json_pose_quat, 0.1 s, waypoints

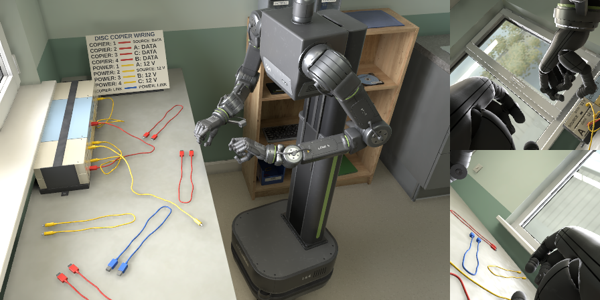R 410 10 925, 56 29 -78, 68 38 63, 13, tips 14 21 90, 14 58 91, 5 36 63, -9 34 56, -18 33 50. L 337 105 934, 82 -27 -50, -37 40 -84, 13, tips 14 -22 91, 14 -58 91, 5 -37 62, -9 -34 56, -18 -33 50. Base. Camera 775 1074 1783, -31 -72 -62, -92 39 1
{"right": {"position": [0.410, 0.010, 0.925], "rotation": [0.180, 0.480, 0.811, 0.283], "gripper": 0.013, "thumb": [0.014, 0.021, 0.090], "index": [0.014, 0.058, 0.091], "middle": [0.005, 0.036, 0.063], "ring": [-0.009, 0.034, 0.056], "little": [-0.018, 0.033, 0.050]}, "left": {"position": [0.337, 0.105, 0.934], "rotation": [0.345, -0.409, 0.762, -0.363], "gripper": 0.013, "thumb": [0.014, -0.022, 0.091], "index": [0.014, -0.058, 0.091], "middle": [0.005, -0.037, 0.062], "ring": [-0.009, -0.034, 0.056], "little": [-0.018, -0.033, 0.050]}, "base": [0.000, 0.000, 0.000]}

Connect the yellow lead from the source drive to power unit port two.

{"right": {"position": [0.430, 0.046, 0.917], "rotation": [0.123, 0.492, 0.825, 0.250], "little": [-0.017, 0.033, 0.049]}, "left": {"position": [0.336, 0.106, 0.934], "rotation": [0.347, -0.410, 0.761, -0.363], "gripper": 0.014, "thumb": [0.014, -0.021, 0.090], "index": [0.014, -0.057, 0.091]}}
